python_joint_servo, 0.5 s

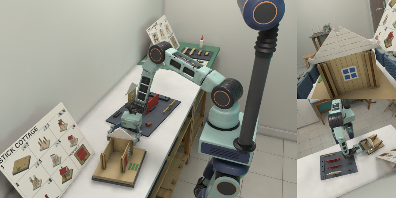R joints 16 69 4 97 69 88 14, 459 175 103, -9 99 -6, 100 9 1, 116. Torso joints 428. Base. Camera -66 1172 1023, 31 -79 -53, -93 -36 0
arm.servo_j([0.284, 1.201, 0.073, 1.697, 1.201, 1.530, 0.242])
arm.gripper.move(0.116)
torso.move(0.428)
base.move(0.000, 0.000, 0.000)

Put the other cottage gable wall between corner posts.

arm.servo_j([0.298, 1.220, 0.039, 1.551, 1.031, 1.633, 0.208])
arm.gripper.move(0.112)
